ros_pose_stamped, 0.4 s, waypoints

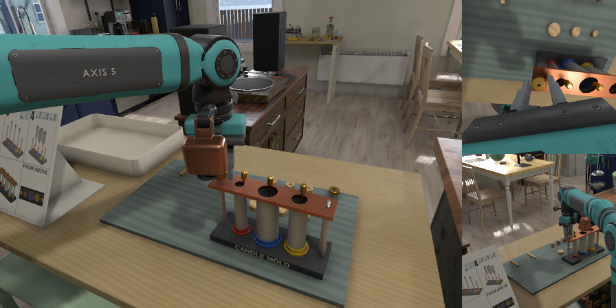R 583 -285 174, 0 0 -100, 21 -98 0, 35. Camera 120 -495 489, 82 32 -48, 34 -94 -5
pose: {position: {x: 0.5828, y: -0.2846, z: 0.1736}, orientation: {x: 0.994, y: 0.107, z: 0.001, w: 0.002}}
gripper: {position: 0.0350}

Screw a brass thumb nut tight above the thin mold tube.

pose: {position: {x: 0.5827, y: -0.2848, z: 0.1744}, orientation: {x: 0.801, y: 0.599, z: 0.000, w: 0.000}}
